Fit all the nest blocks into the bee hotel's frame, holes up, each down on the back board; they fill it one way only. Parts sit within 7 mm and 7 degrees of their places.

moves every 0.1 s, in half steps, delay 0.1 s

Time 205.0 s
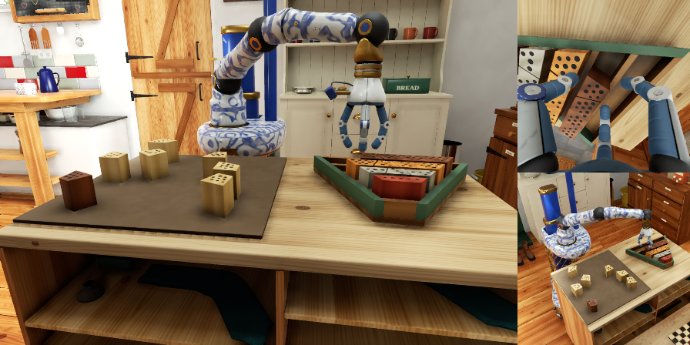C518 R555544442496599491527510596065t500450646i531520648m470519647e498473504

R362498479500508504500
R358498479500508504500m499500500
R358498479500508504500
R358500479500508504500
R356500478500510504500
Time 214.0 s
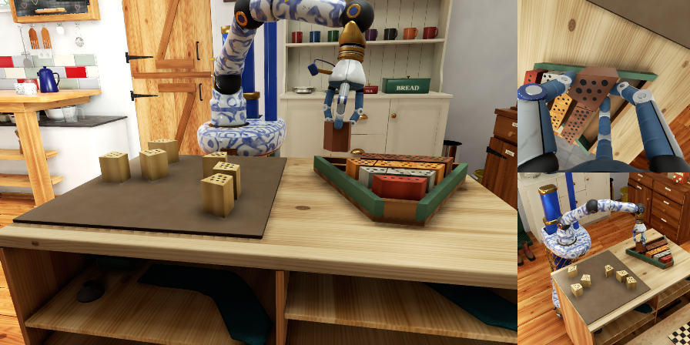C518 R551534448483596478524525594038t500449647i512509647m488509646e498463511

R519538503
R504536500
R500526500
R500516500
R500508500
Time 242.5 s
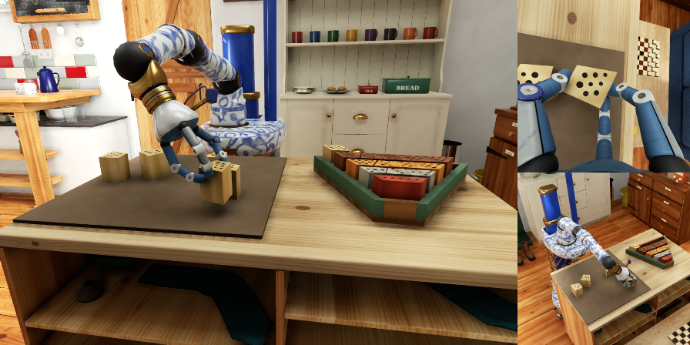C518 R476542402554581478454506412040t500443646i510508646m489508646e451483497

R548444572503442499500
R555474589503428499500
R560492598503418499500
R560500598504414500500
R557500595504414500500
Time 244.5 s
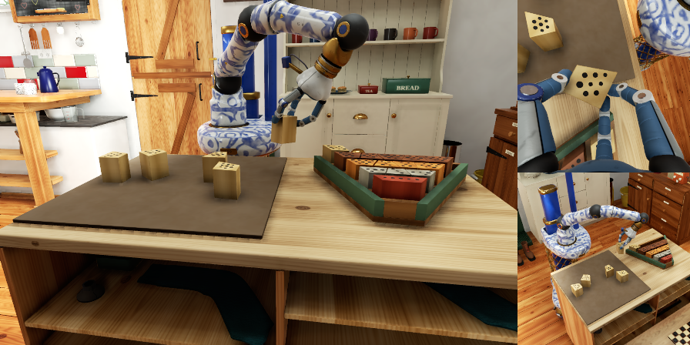C518 R524533469446580528560513579040t500443646i510508646m489508646e502469509

R546500506497440501500
R532498503497460501500
R518500500500478500500
R507500499500492500500
hold
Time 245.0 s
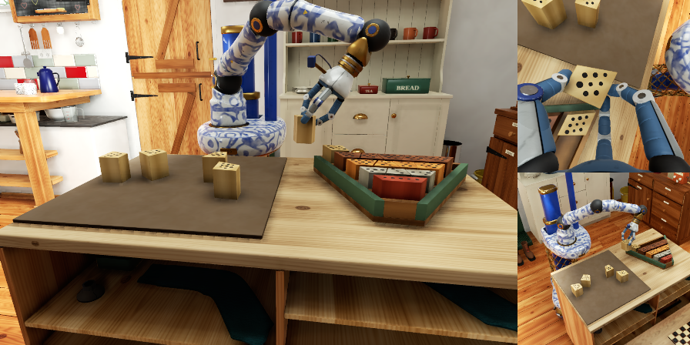C518 R533533469439579504523513596040t500443646i510508646m489508646e506466513

hold
hold
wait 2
B500505500
B500514500
B500524500
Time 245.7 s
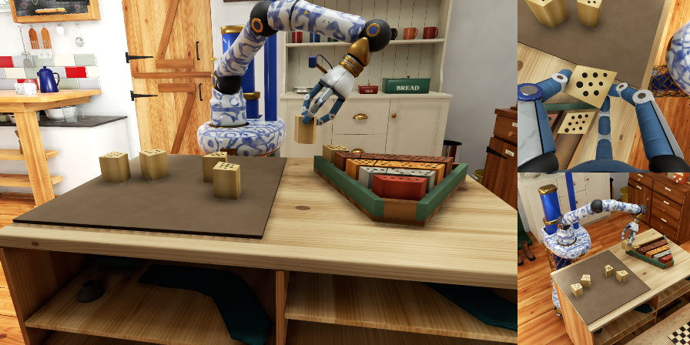C518 R535533468439579503524514596040t500443646i510508646m489508646e509466512

B500531500
B500537500
B500540500
B500541500
B500540500
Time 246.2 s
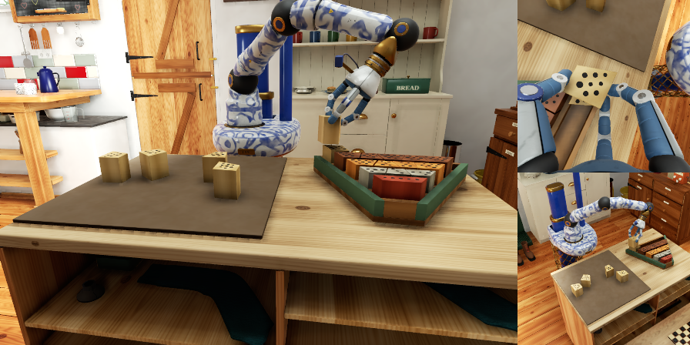C518 R553533465439579504524514596040t500443646i510508646m489508646e529466509

B500535500
B500528500
B500519500
R497498501 B500509500
hold
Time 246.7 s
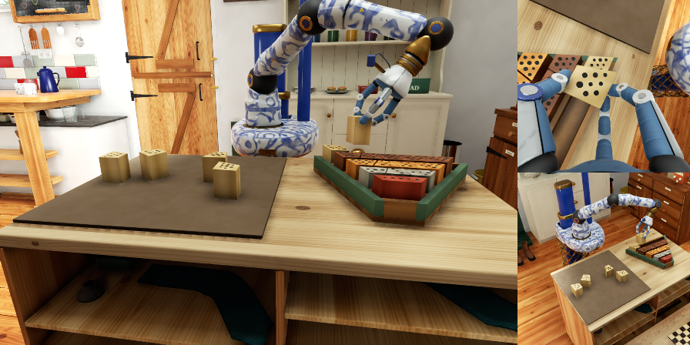C518 R568533463439579504524514596040t500443646i510508646m489508646e541466507

hold
hold
R496498498
R490498497
R491502495501502498500
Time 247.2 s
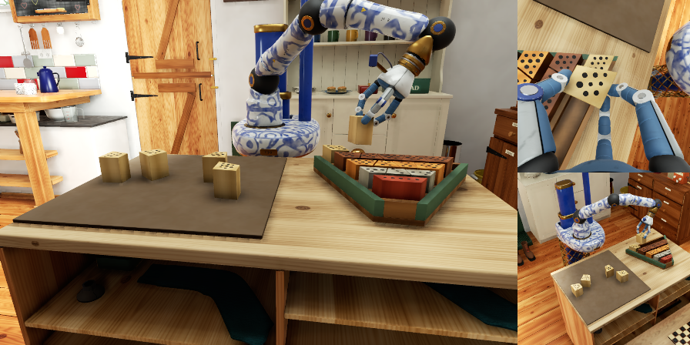C518 R567533463439579504524514596040t500443646i510508646m489508646e541466507

R495508497
R498524499
R500538500
R500538500
R500526500
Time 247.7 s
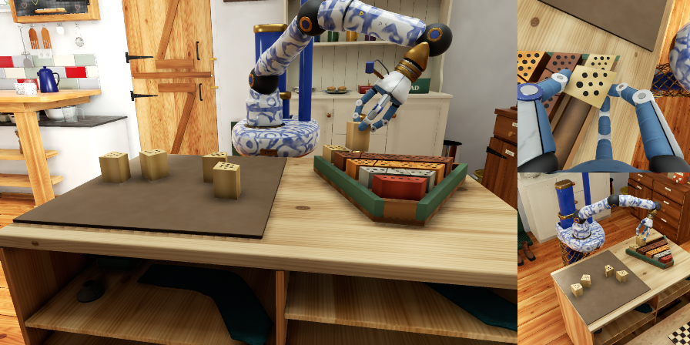C518 R566539462439579505525513596040t500443646i510508646m489508646e541468506

R499514502
R500510500
hold
hold
hold
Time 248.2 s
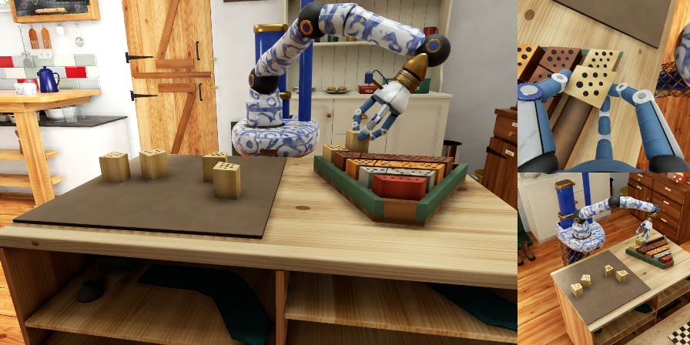C518 R566543462440580504525513596040t500443646i510508646m489508646e541469505

R499502502497498501500
R495506504496496500500
R494506504497496501500
R497504501
R500506500
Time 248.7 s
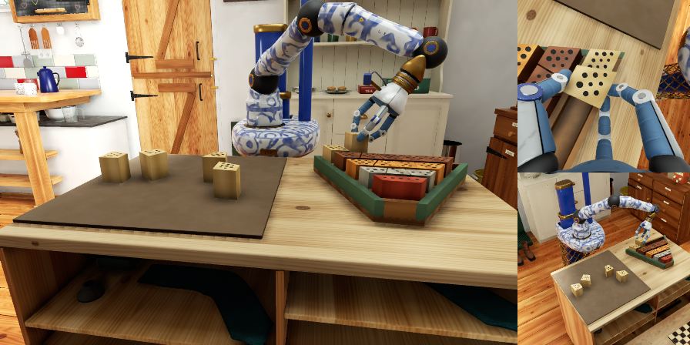C518 R565544463439579502522515596040t500443646i510508646m489508646e540468506

R499508502
R498508504
R499506506
R499504506
R499504502
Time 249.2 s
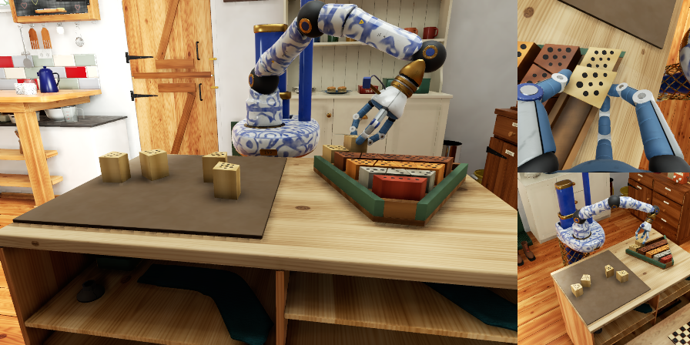C518 R565546464439579502522515596040t500443646i510508646m489508646e540468506

R499506497503500499500
R498508495507500499500
R496508494508500497500
R496508494508500497500
R498508495505500498500
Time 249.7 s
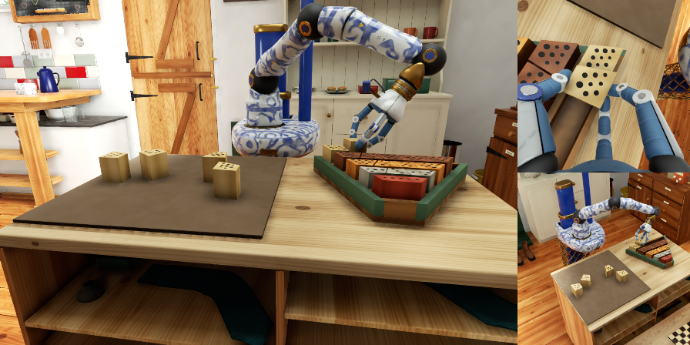C518 R565548463440580505522510597040t500443646i510508646m489508646e540471504

R498510495505500498500
R497510496505500498500t500502501i500496501m501496501
R496510498t500503501i500494502m503494501
R498510499t500505502i499491501m505491500
R498510499t500508501i499489500m504489499
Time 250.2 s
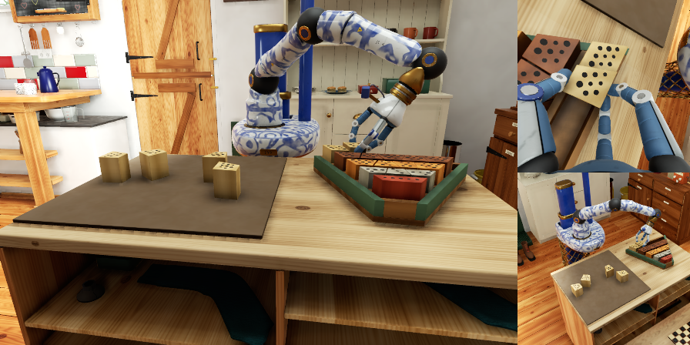C518 R564551462441580509522505597041t500441647i510508648m490508648e540473502

R498510499t500511500i500488498m503487497
R496508498t500514499i500488495m502487495
hold
Rt500505499i500500497m498500498
Rt500507499i500499497m495500498
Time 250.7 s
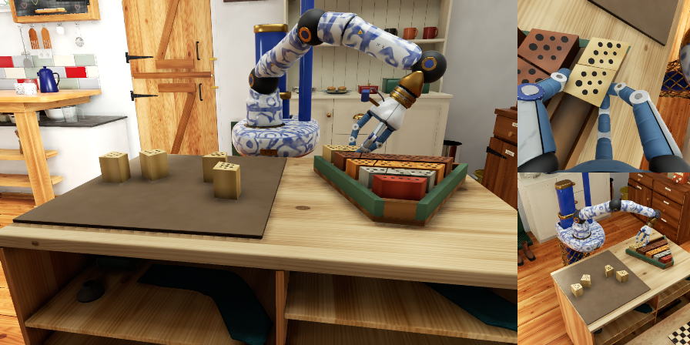C518 R564552462441580509523505597040t500441647i511507647m491507648e540474502

Rt500510499i508504499m492503499
Rt500512499i509502499m491502499
Rt500513500i510500499m490501499
Ri511498498m488501500
Rt500509502i514497499m484502502
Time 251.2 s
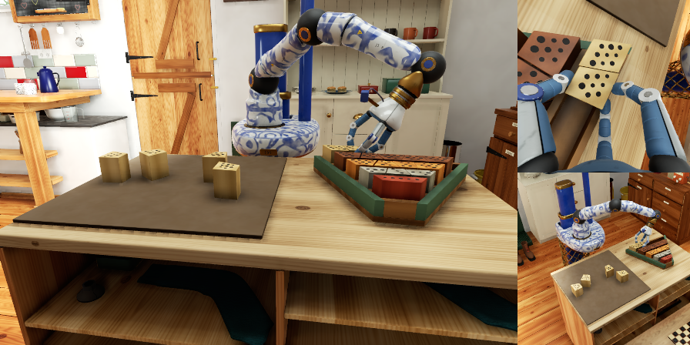C518 R564552462441580509523506597049t500446646i518513645m482513646e540474502

Rt500506503i517498501m485502504
Rt500503503i520503503m494500503
hold
Rt500496497i496506502m510499502
Rt500495494m511501502
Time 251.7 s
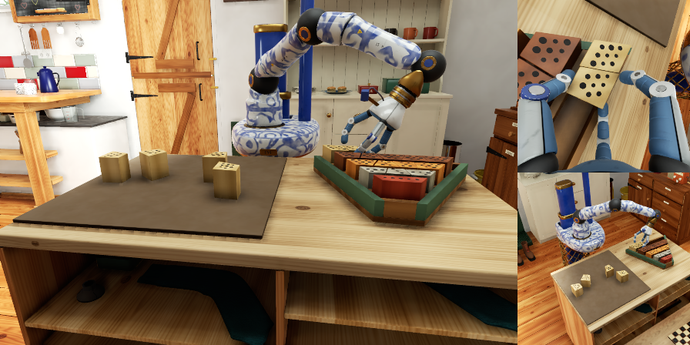C518 R564552462441580508522506597068t500445649i541514647m475513648e540474502

Rt500495493m512503501
Rt500498495m507501499
Rt500501500m498499499
R500496500t500503505m494498499
R500478500t500509506
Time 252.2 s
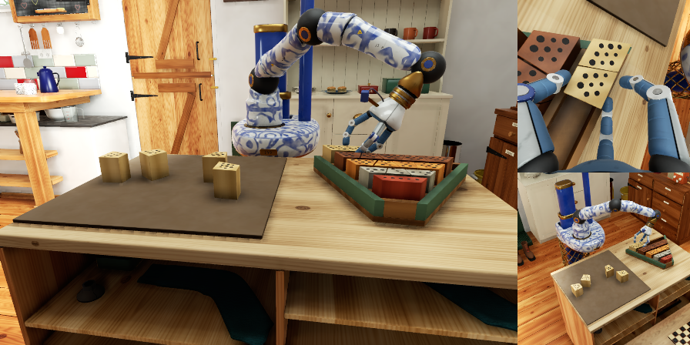C518 R564552462441580509522506597060t500442643i530517648m485514649e540474502

R497456501t500510506m496500500
R487438500494508499500t500511505m498500500
R469434500485520499500t500505502m498499499
R440456498472538497500t500496499i500501499m498500499
R411482497460556495500t500492497m498500499
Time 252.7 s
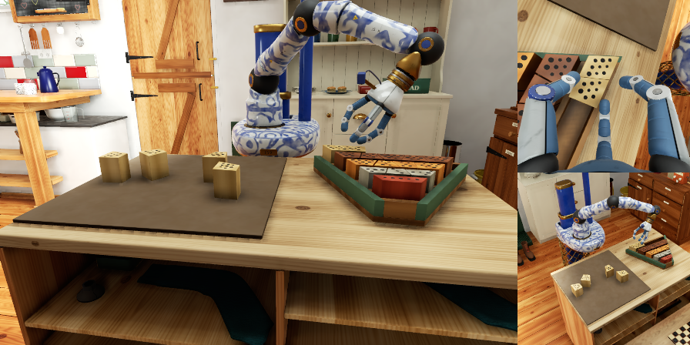C518 R557539462444582508537517591055t500452650i530517648m479513648e533462506

R392494496452570493500t500493497
R382496498449580490500t500496498i501500499m498500499
R375496499449584490500m499500499
R375496499452586489500
R376498497455588488500
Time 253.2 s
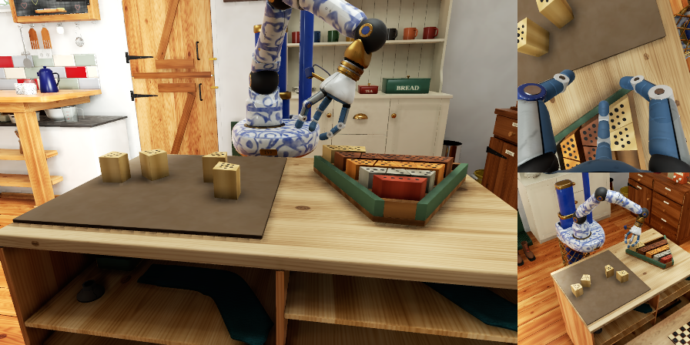C518 R525539461456590504587541528062t500444647i531518646m478513647e514444519

R377498495456588489500
R378498496459588488500
R377498498462590487500
R376498497465592484500
R376498497468592484500
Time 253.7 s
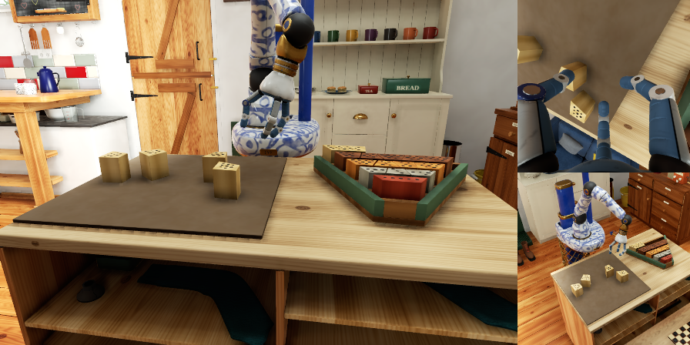C518 R496539460468595501580527447062t500444647i531518646m477513647e502437529

R377498498470592484500
R377498498472592484500
R377498495475594483500
R377498495478594482500
R378498496481594481500
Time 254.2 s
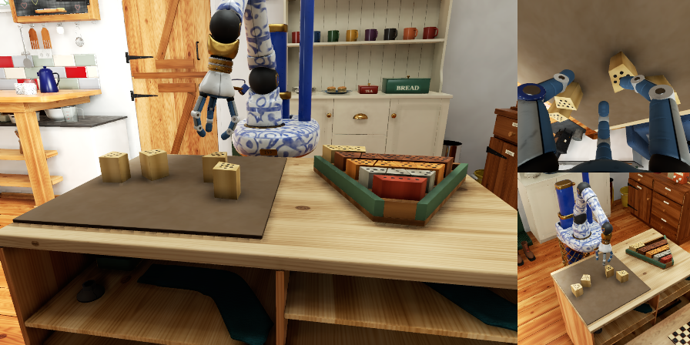C518 R459538459485599496499496400062t500444647i531518646m477513647e491437530

R377498498483594480500
R376500497488594480500
R376500497490594479500e431540476
R377500498491596478500
R377500500494596477500
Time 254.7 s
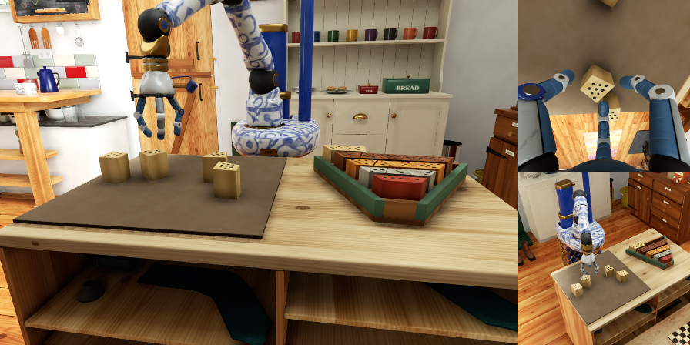C518 R429538459498600493426494433062t500444647i531518646m477513647e473447523

R380502497498592477500
R387504496500586478500
R411514499500568482500
R436526501502548487500
R465528498501528494500
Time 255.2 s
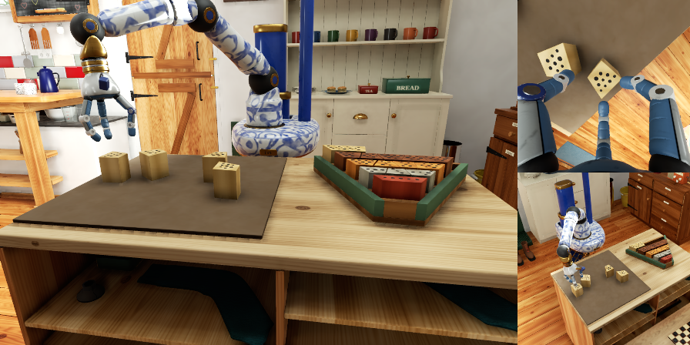C518 R401540458512599489401512504062t500444647i531518646m477513647e454468516

R486526497
R498516499
R500510500
hold
hold
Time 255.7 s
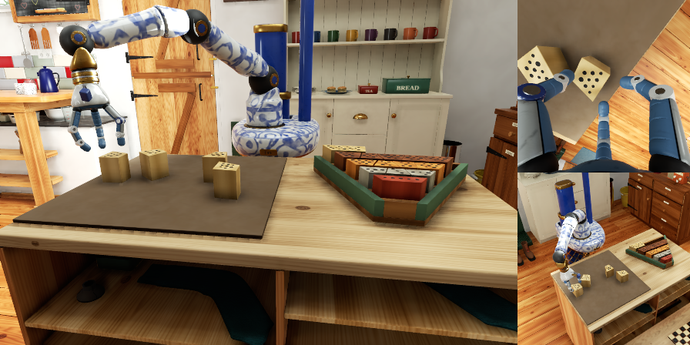C518 R398545458512599488402514512062t500444647i531518646m477513647e453471516

R502500501
hold
R500500500500502500500
hold
hold
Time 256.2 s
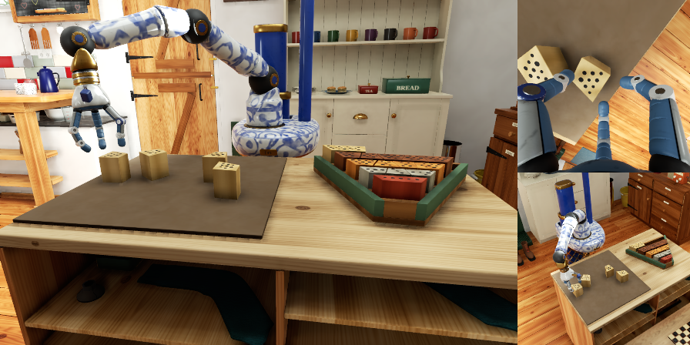C518 R398545458512599488402514513062t500444647i531518646m477513647e453470516

Rt500490500i491495500m508496500
Rt500488500i492495502
Rt500488500i492495502m507496500
Rt500493500i490495500
Ri491495499
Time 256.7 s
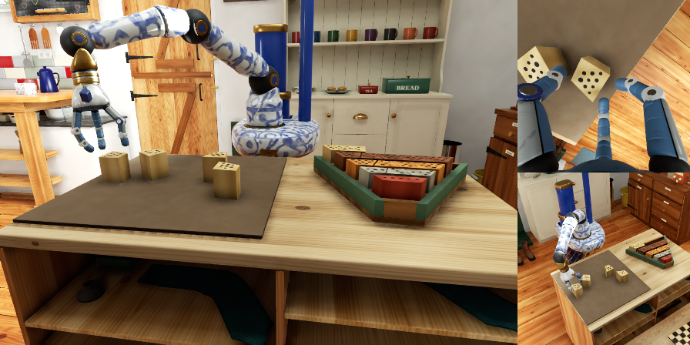C518 R398545458512599488402514513058t500431647i522512648m485509647e453470516

hold
hold
hold
hold
R502508501
R502518501500498500500
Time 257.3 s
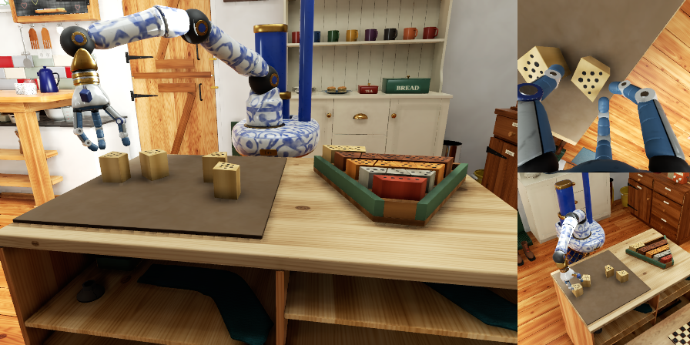C518 R398545458512599488402514513054t500430647i515509647m485509647e453470516

R502528501
R499534502
R502530501
R503520499
R505512498
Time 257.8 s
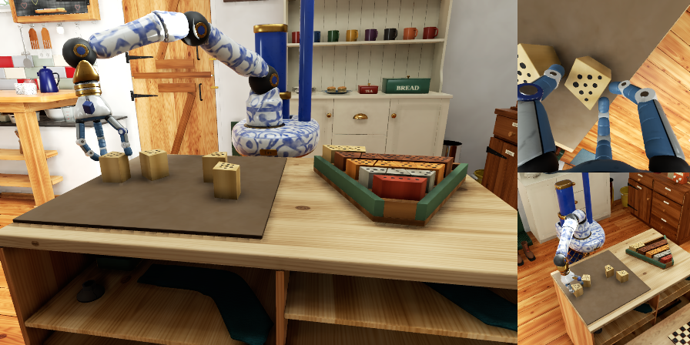C518 R398553458512599488402514512054t500430647i515509647m485509647e452472515

R506506501
R504500500
hold
hold
hold
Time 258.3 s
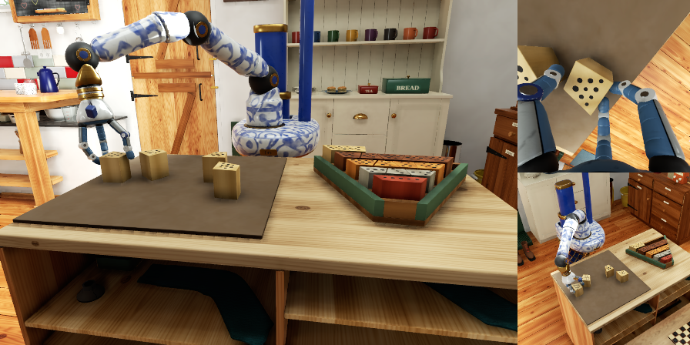C518 R399554458512599488402514512054t500430647i515509647m485509647e453472515

Rt500515500
hold
Rt500513499
Rt500509499
Rt500512498i500498499m500498500
Rt500515498i500497498m499497499
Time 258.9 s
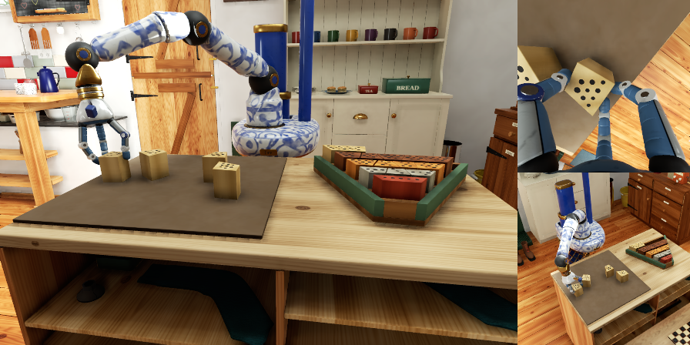C518 R399554458512599488402514512046t500444646i515511647m485511647e453472515

Rt500516498i500494498m499495499
Rt500516499i499492497m499492498
Rt500516500i499489497m500489498
Rt500516501i499486497m500487497
hold
